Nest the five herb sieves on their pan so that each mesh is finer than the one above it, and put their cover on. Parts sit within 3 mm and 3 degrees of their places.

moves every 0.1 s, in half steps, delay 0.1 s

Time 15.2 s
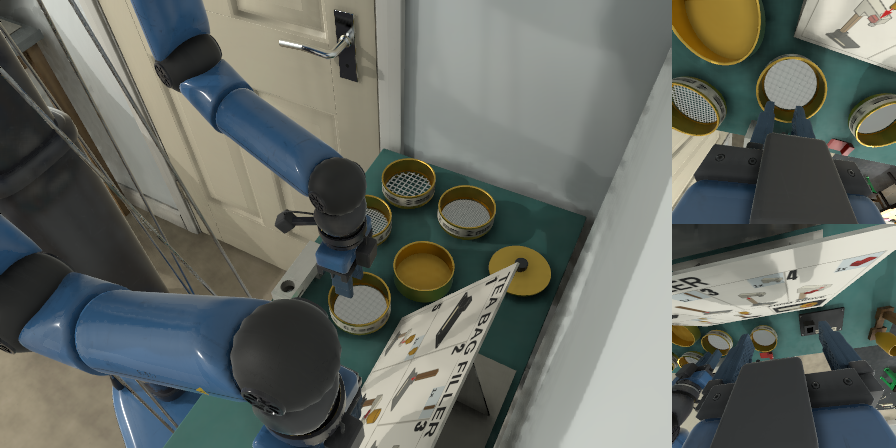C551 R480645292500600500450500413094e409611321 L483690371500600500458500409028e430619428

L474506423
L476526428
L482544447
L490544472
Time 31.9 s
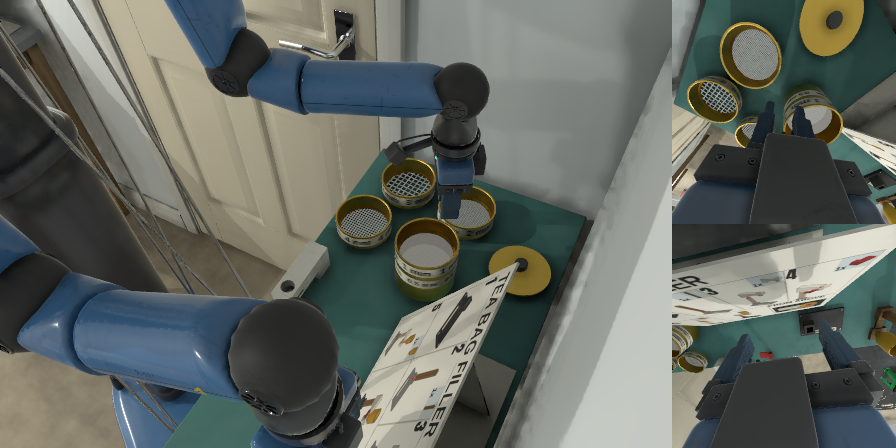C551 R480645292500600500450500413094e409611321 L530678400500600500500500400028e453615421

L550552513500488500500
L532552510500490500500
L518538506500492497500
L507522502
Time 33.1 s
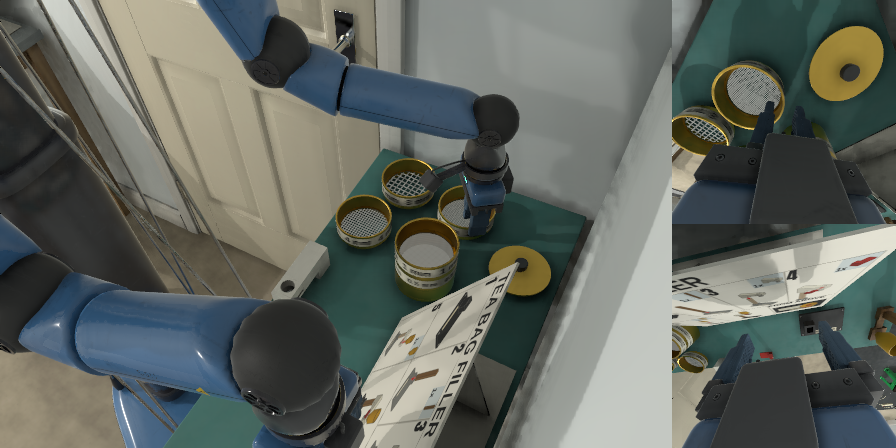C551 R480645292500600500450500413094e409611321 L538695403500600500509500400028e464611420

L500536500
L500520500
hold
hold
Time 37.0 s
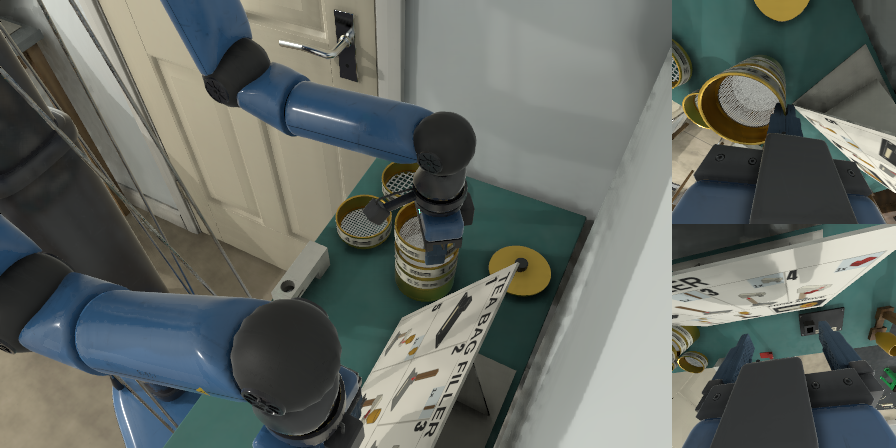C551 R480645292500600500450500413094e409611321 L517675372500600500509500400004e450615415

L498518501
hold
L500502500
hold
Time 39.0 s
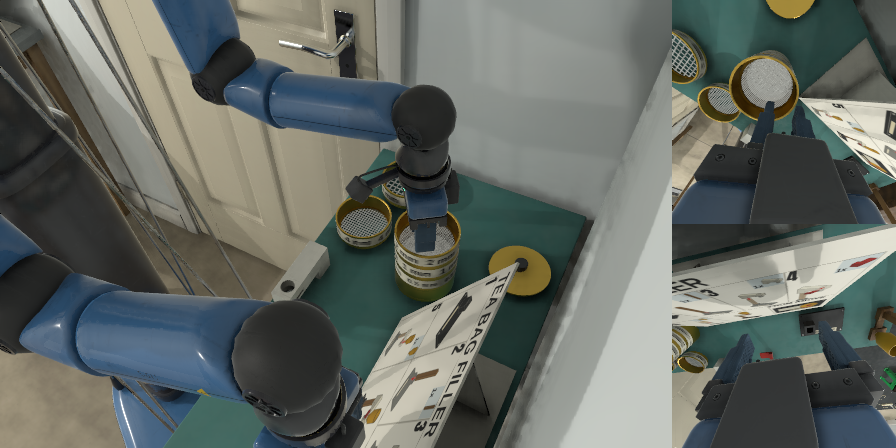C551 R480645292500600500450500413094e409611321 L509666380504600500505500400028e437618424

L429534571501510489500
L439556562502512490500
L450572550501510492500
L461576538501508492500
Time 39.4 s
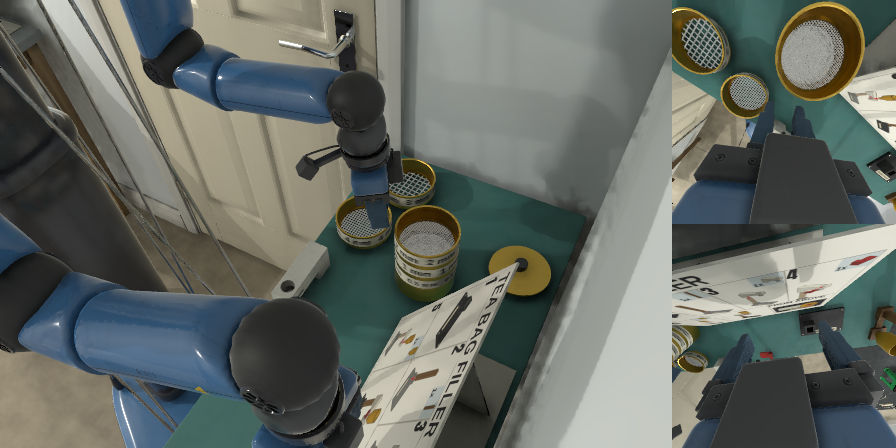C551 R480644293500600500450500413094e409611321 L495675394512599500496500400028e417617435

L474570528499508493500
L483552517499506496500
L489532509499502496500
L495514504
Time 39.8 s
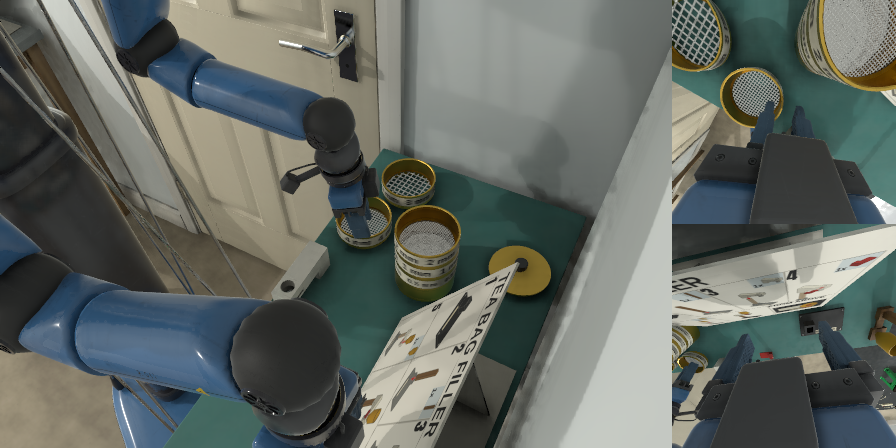C551 R480645292500600500450500413094e409611321 L490689400517599498492500400028e411616438

hold
hold
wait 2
L503522500
L503544500
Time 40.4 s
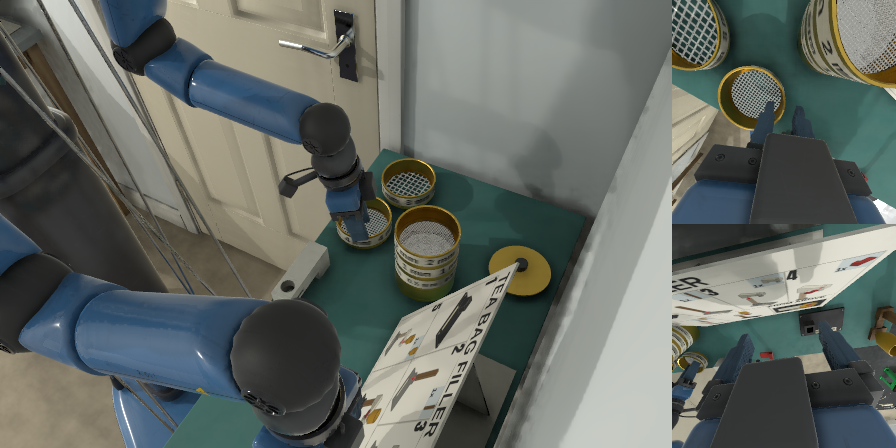C551 R480645292500600500450500413094e409611321 L490690400518598498492500400028e411616438

L502548499501500502500
L502538499
L500520500
hold
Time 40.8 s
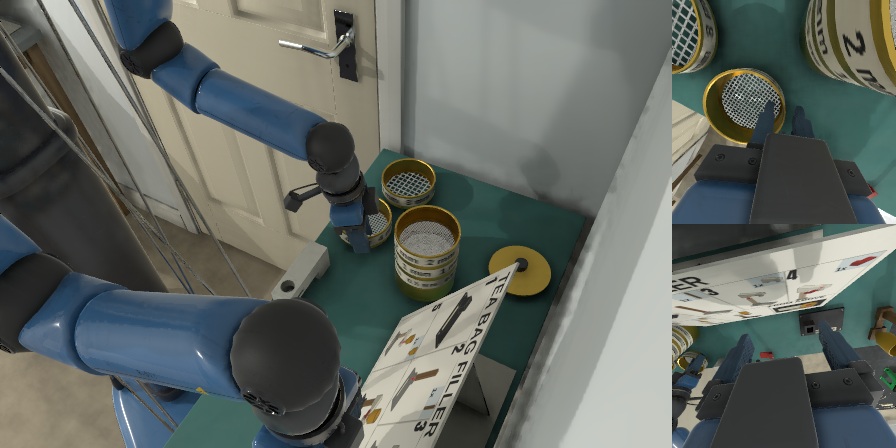C551 R480645292500600500450500413094e409611321 L490700400517599499492500400028e413617437

hold
hold
hold
L500500500500500500472
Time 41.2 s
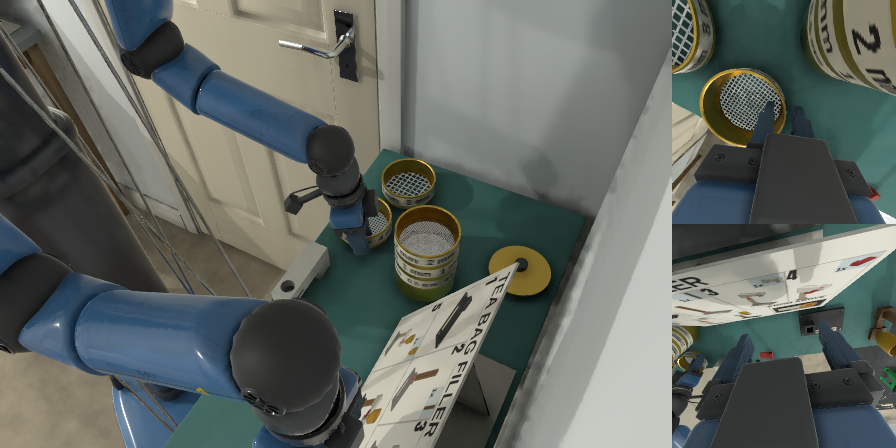C551 R480645292500600500450500413094e409611321 L490700400517599499492500400028e413617437

hold
hold
hold
hold
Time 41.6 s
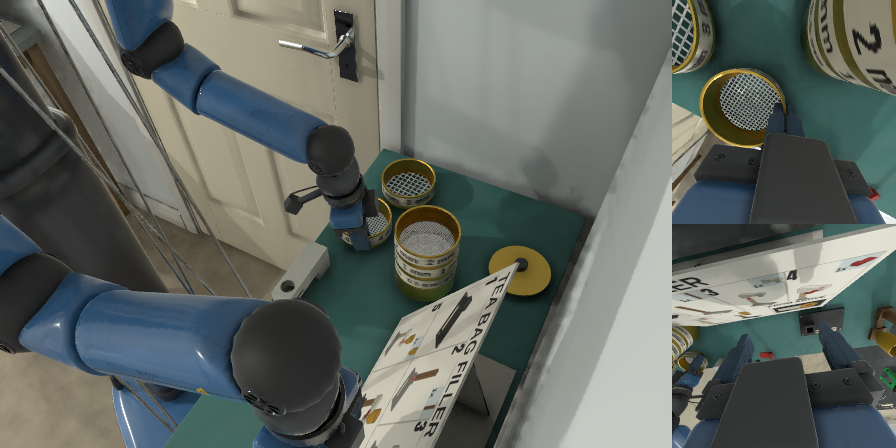C551 R480645292500600500450500413094e409611321 L490700400517599499492500400004e413617437

hold
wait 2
L500486500
L500468500
L500440500
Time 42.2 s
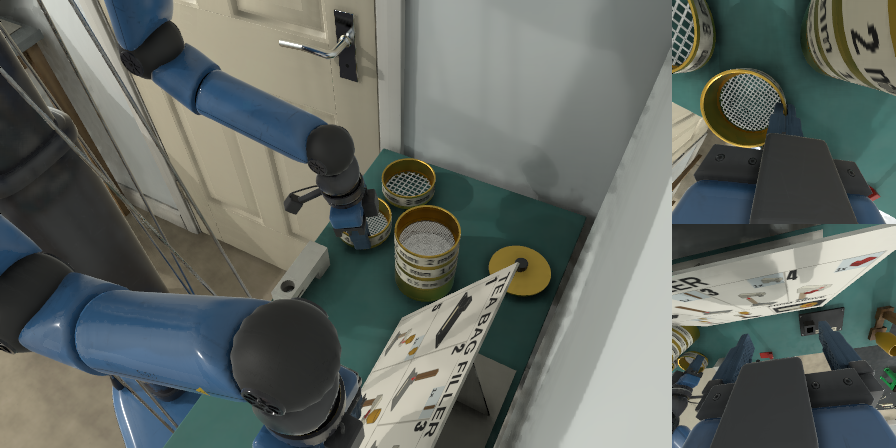C551 R480645292500600500450500413094e409611321 L490698400517599499492500400004e412616437

L502418499
L511406488
L518404477
L525404471
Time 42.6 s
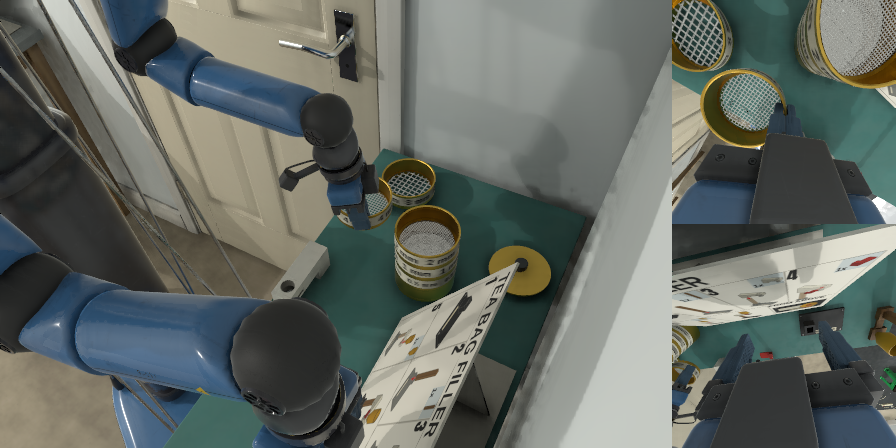C551 R480645292500600500450500413094e409611321 L491680398517599498492500400004e412616438

L533410467
L546430461
L561454454
L566474439
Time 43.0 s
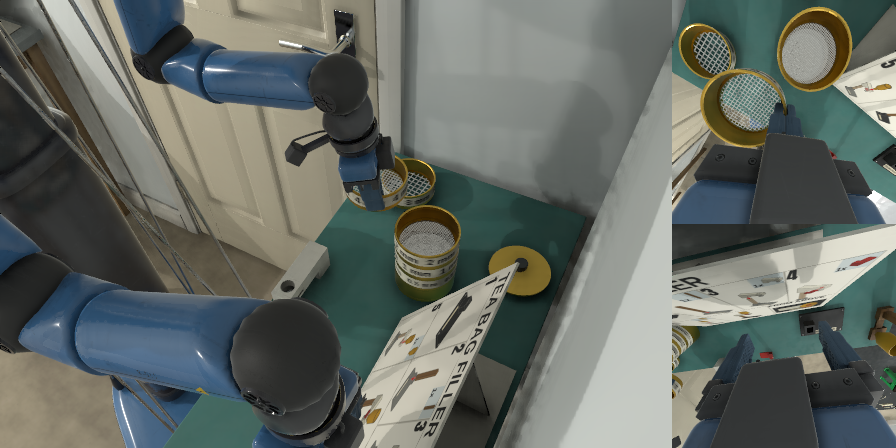C551 R480645292500600500450500413094e409611321 L500663390517599499492500400004e425618431

L563488429
L553496432
L540500445499502498500
L524506464
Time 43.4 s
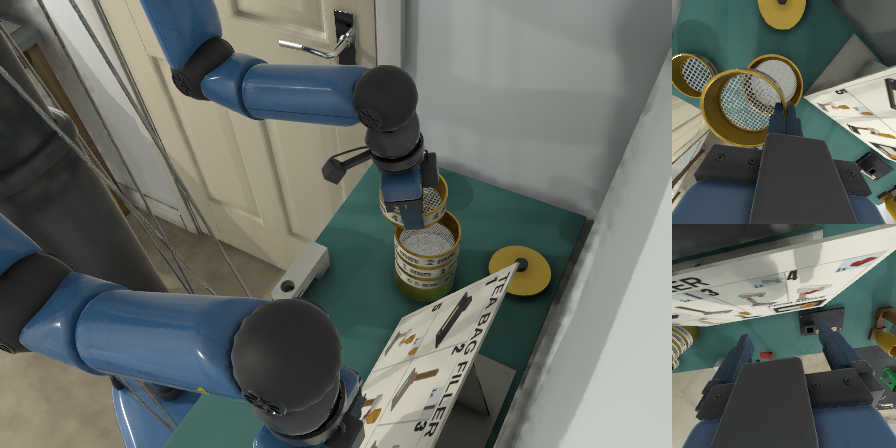C551 R480645292500600500450500413094e409611321 L513661376517599499492500400004e439618421

L511510483
L503510495
L502508499
L502506499
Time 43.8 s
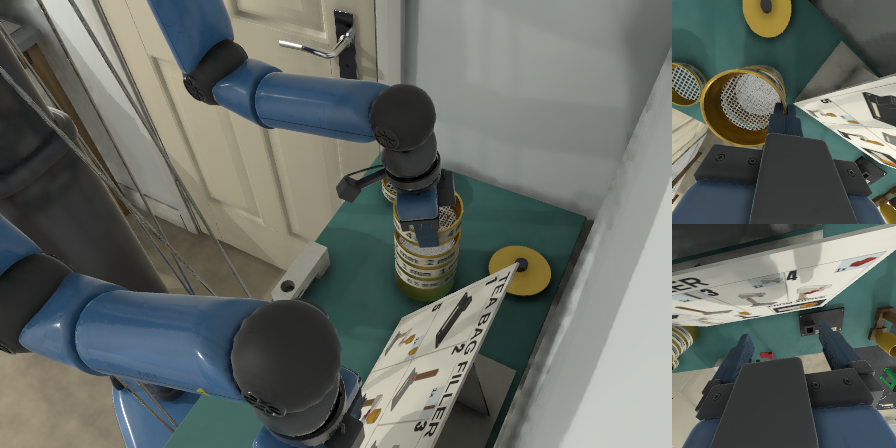C551 R480645292500600500450500413094e409611321 L515663372517598498491500400004e441617420

L502504499
hold
hold
hold
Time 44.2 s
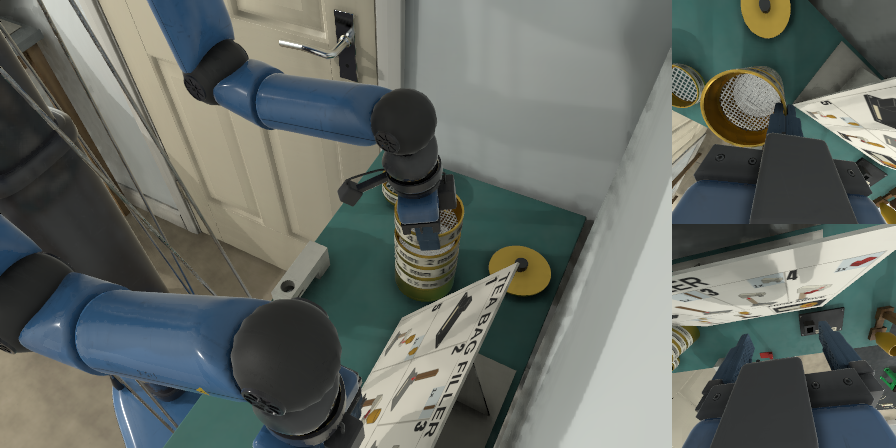C551 R480645292500600500450500413094e409611321 L515664372517598498491500400004e441617420

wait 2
L498510501
L498520501
L500522503
L500518503
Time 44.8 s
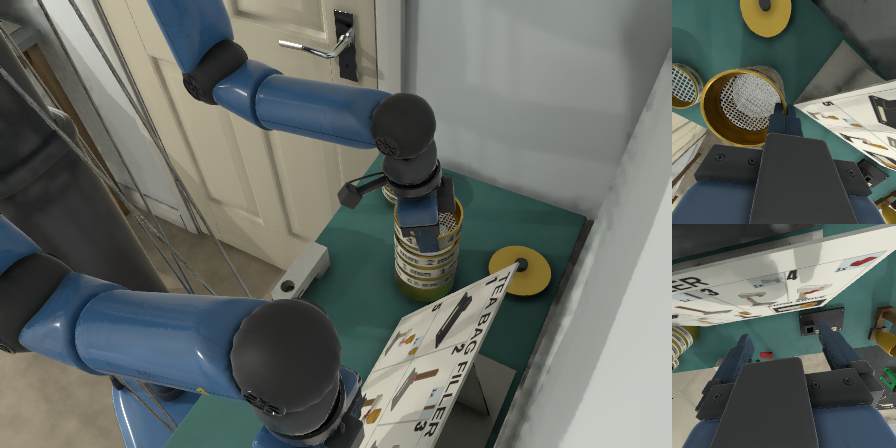C551 R480645292500600500450500413094e409611321 L515667372517598498491500400004e441618420

L500510500
hold
hold
L500500500500500500524
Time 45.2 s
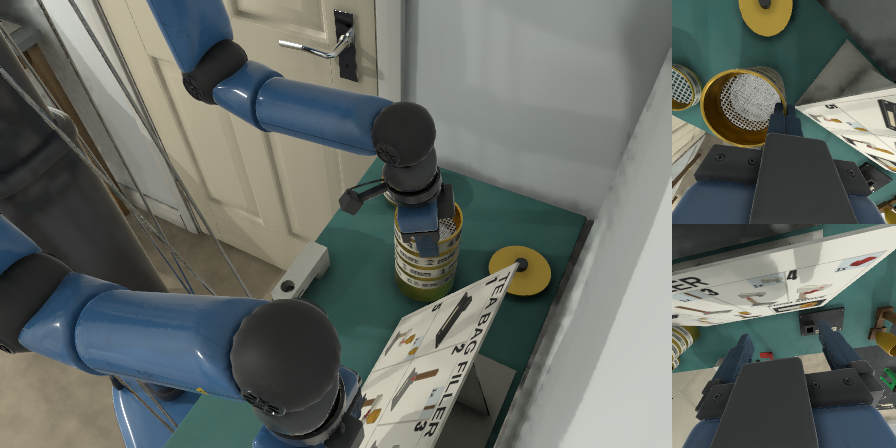C551 R480645292500600500450500413094e409611321 L515669372517599499491500400004e441617420

hold
hold
hold
hold
hold
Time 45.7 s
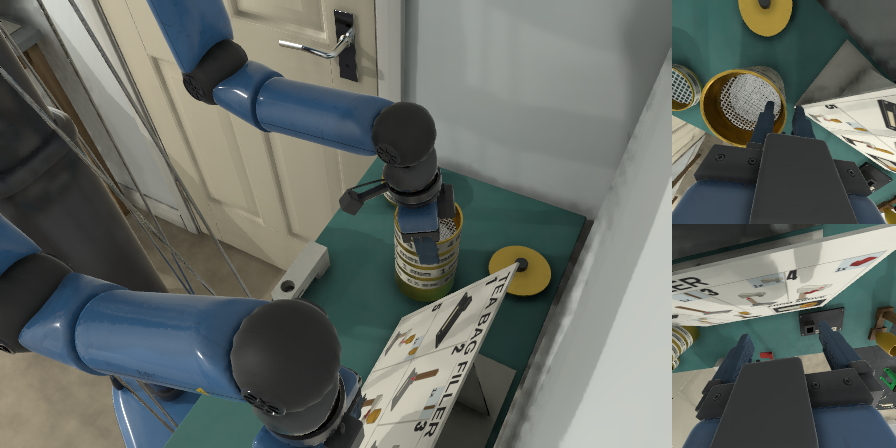C551 R480645292500600500450500413094e409611321 L515669372517599499491500400028e441617420

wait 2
L500486500
L500472503
L500454513
L499446530
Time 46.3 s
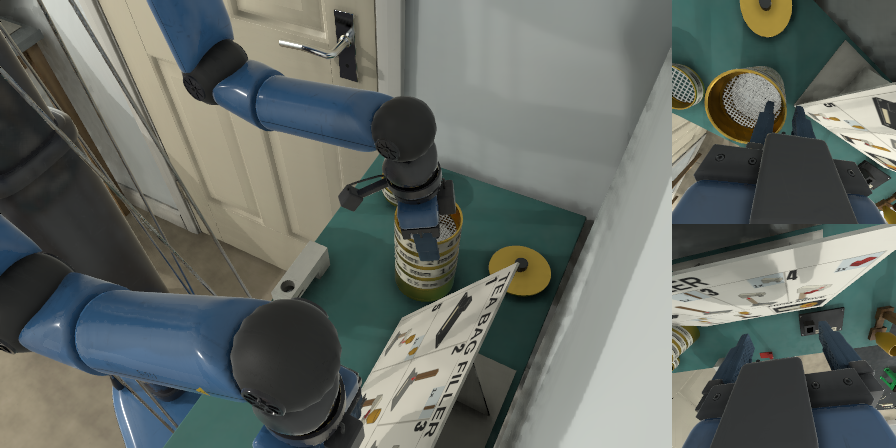C551 R480645292500600500450500413094e409611321 L515665373517599498491500400028e441618420

L499464558
L498492585
L497506596
L497508596
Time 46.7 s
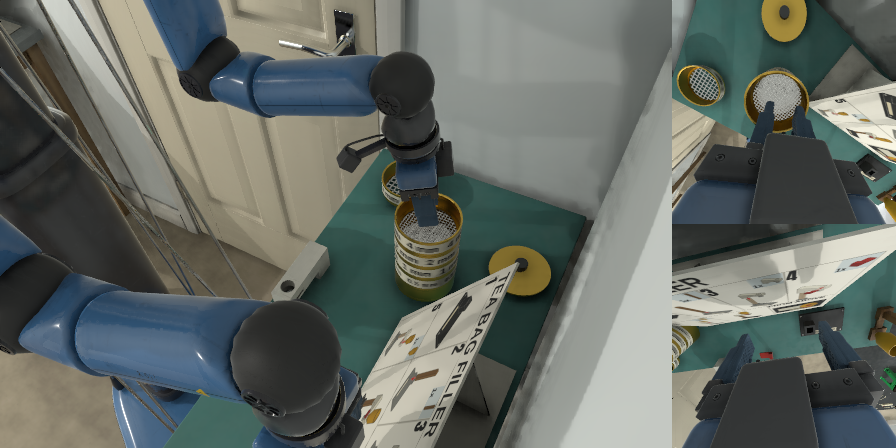C551 R480645292500600500450500413094e409611321 L515659387517599498491500400028e435618425

L495514593
L491526586
L488550570
L488572554
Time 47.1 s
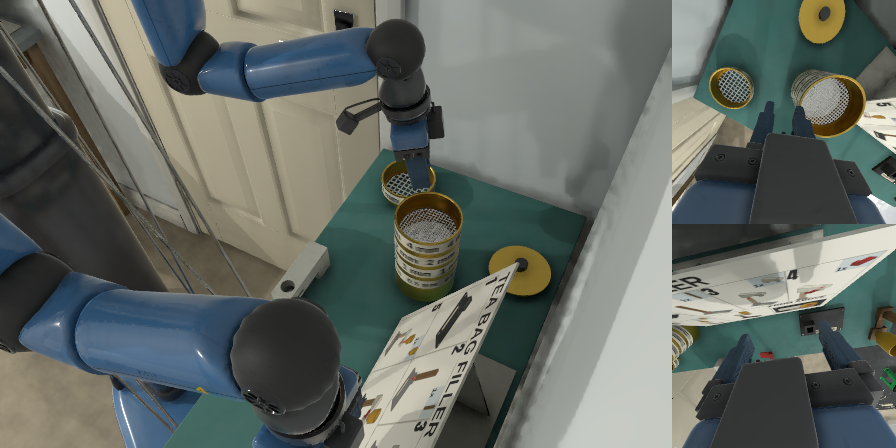C551 R480645292500600500450500413094e409611321 L514663407517599498491499400028e427618429

L490582547
L493582548
L495574544
L495562538
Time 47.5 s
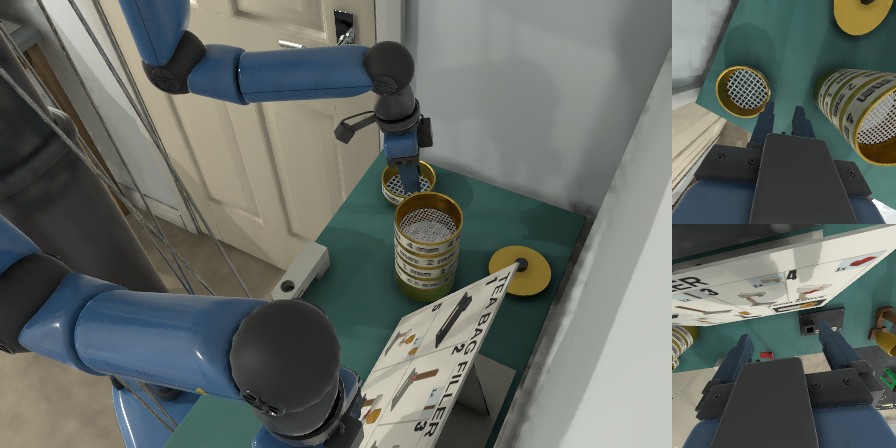C551 R480645292500600500450500413094e409611321 L512681417517599498491500400028e423618429

L496544527
L497526515
L498510507
hold
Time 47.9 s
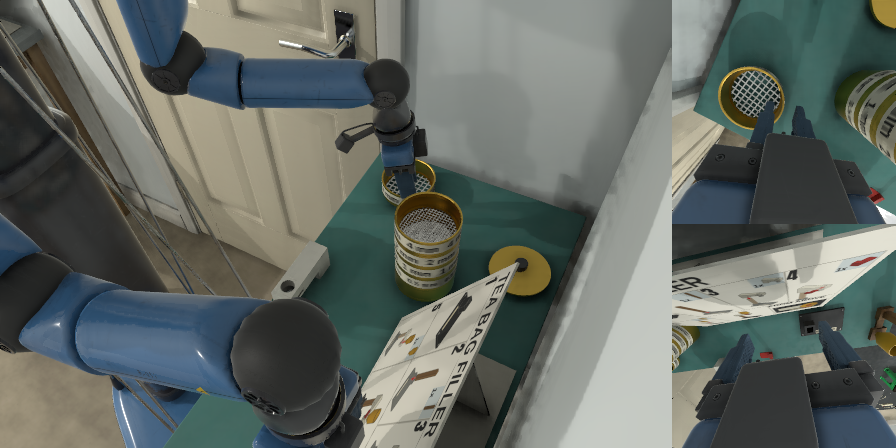C551 R480645292500600500450500413094e409611321 L512690423517599498491500400028e423618428

L500500500
hold
L500504500
L502522499
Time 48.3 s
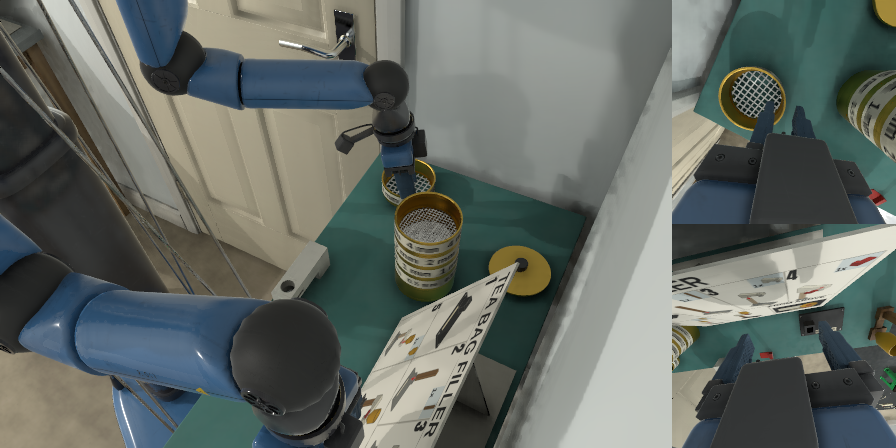C551 R480645292500600500450500413094e409611321 L512690423517599498491500400028e423618428

L500542497500498500500
L500546497
L500538500
L500520500
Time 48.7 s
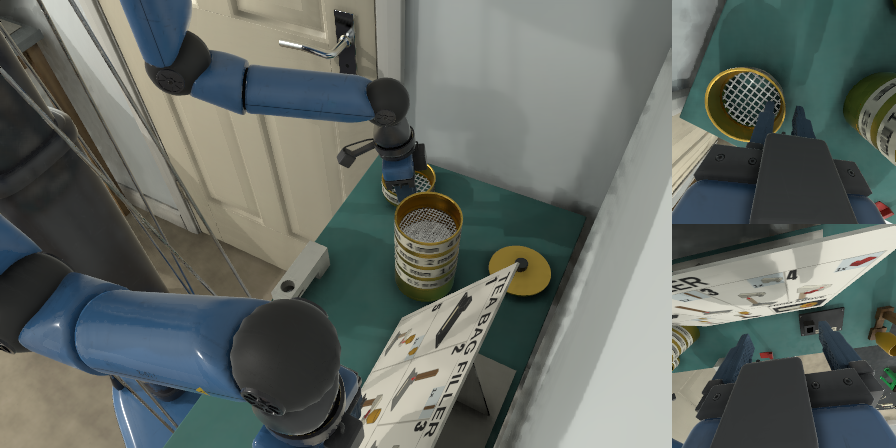C551 R480645292500600500450500413094e409611321 L512699422517599499492500400028e425618428

L500506500
hold
hold
L498500501500500500472
hold
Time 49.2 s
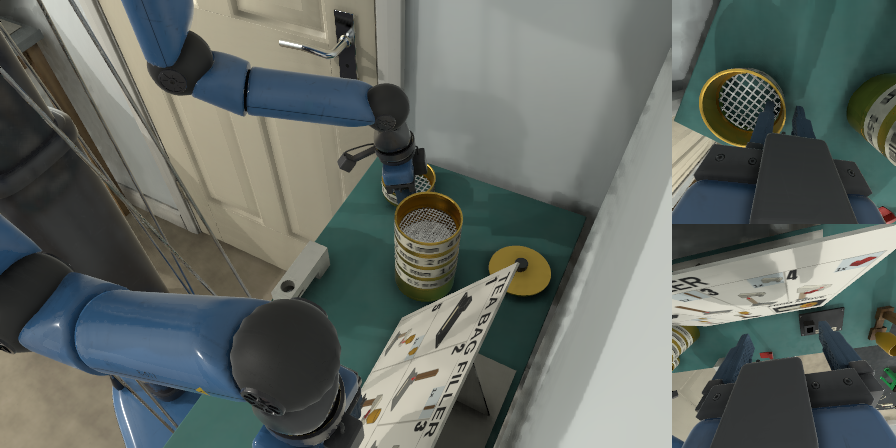C551 R480645292500600500450500413094e409611321 L512700422517599499492500400028e426618428

hold
hold
hold
hold
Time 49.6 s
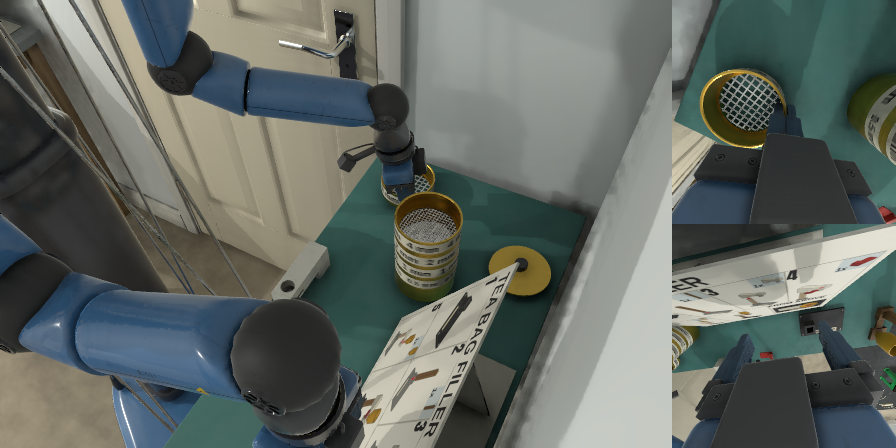C551 R480645292500600500450500413094e409611321 L512700422517599499492500400004e426618428

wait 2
L500484500
L499466498
L500440497
L500416494500502500500
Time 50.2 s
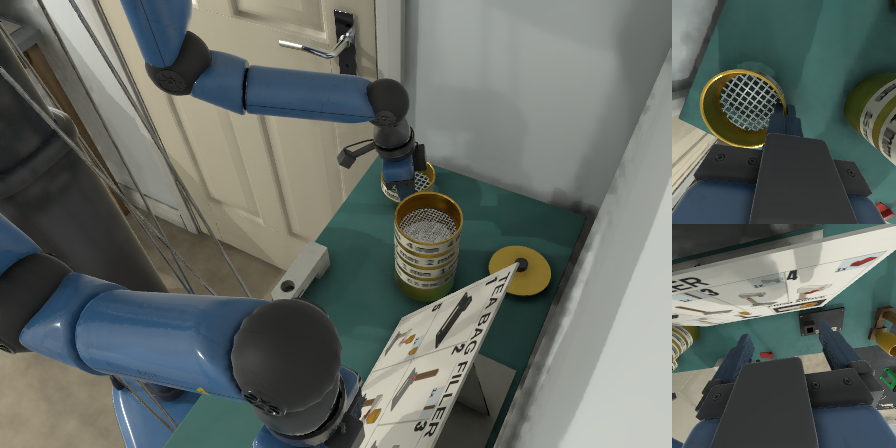C551 R480645292500600500450500413094e409611321 L512695422517599498492500400004e424618428

L502406477500504500500
L502408459500506500500
L502410449500508500500
L502410443500508500500
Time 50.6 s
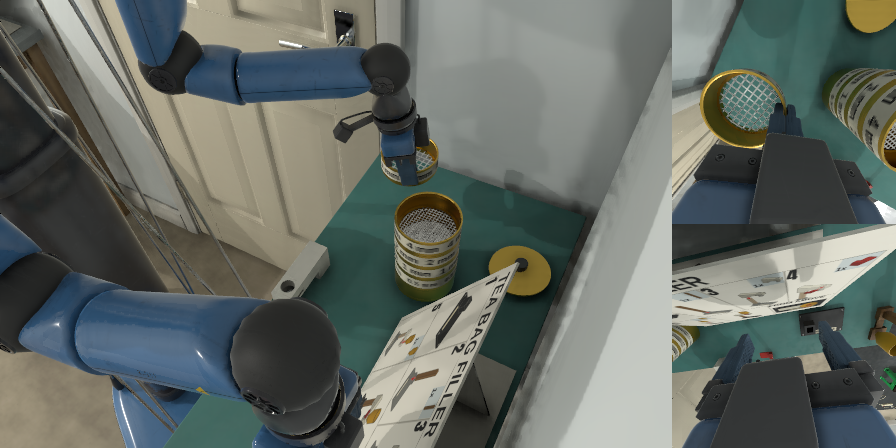C551 R480645292500600500450500413094e409611321 L512675416517598498489500401004e423618429

L503412438500508500500
L503418432500508500500
L502430422500510500500
L505444412500510500500
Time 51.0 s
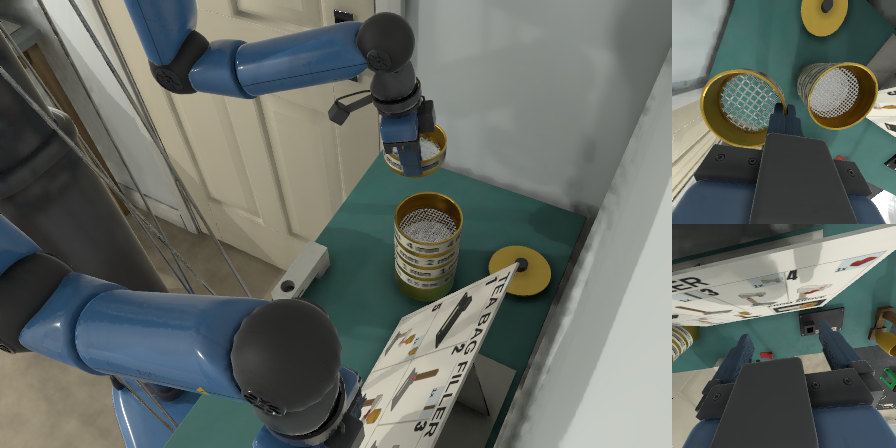C551 R480645292500600500450500413094e409611321 L512657402518598497483500402004e429619428

L504466402498508501500
L504486400498508501500
L503502411500506500500
L502512431500504500500
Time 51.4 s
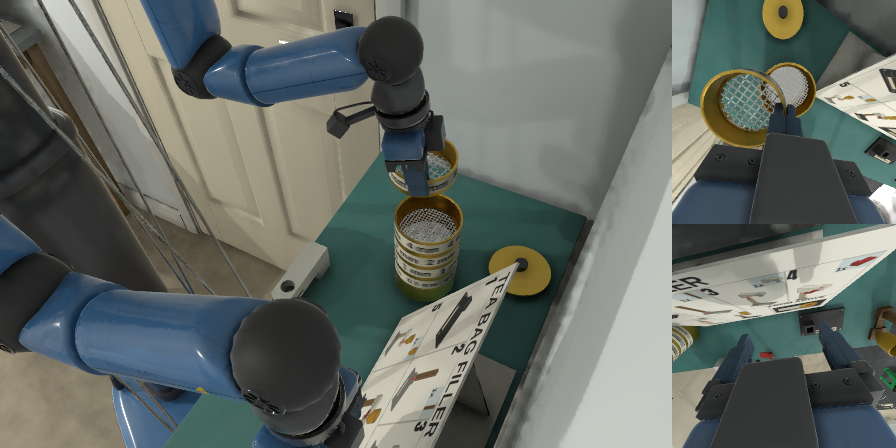C551 R480645292500600500450500413094e409611321 L513651381517598496476500403004e438618422

L501518457500504500500
L500518479
L499514493
L500508497
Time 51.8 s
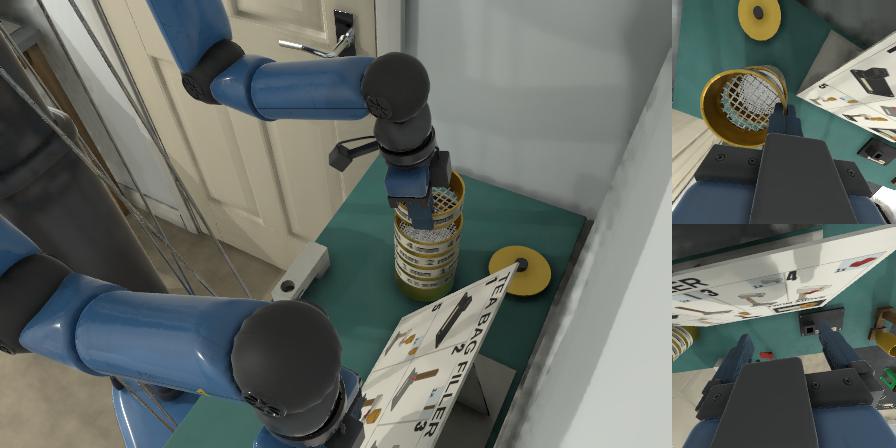C551 R480645292500600500450500413094e409611321 L513655373517598496474500403004e440618420

L500506500
L499506498
hold
hold
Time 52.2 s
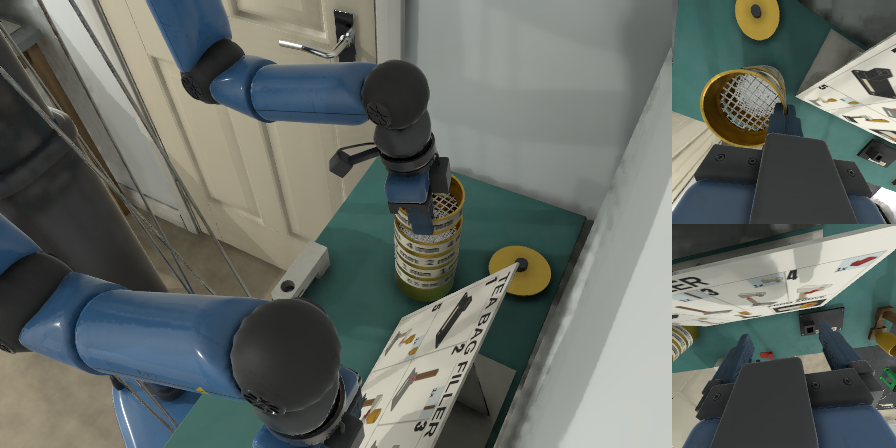C551 R480645292500600500450500413094e409611321 L513656373517598496475500403004e440618421

hold
L500508500
L502518499
L502520499
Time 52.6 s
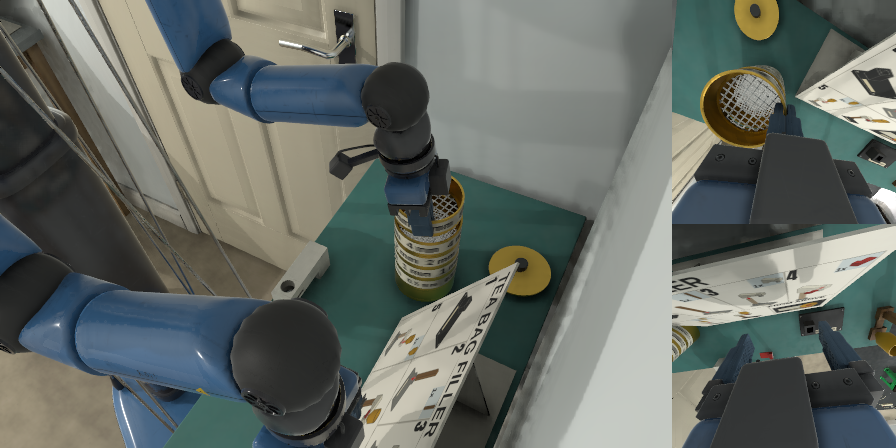C551 R480645292500600500450500413094e409611321 L513658373517598496475500403004e440618421

L500518500
hold
L498502501
hold
